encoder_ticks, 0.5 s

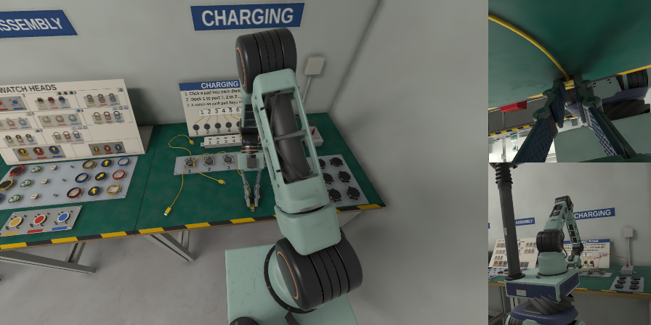R joints -11 49 -6 106 11 75 0, 285 64 22, -76 4 -65, -6 -100 0, 14. Torso joints 322. Base. Camera -6 127 650, 60 -7 -79, -11 -99 0
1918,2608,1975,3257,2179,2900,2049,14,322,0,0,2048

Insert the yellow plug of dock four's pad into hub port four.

1899,2413,1962,3303,2163,2894,2075,0,322,0,0,2048
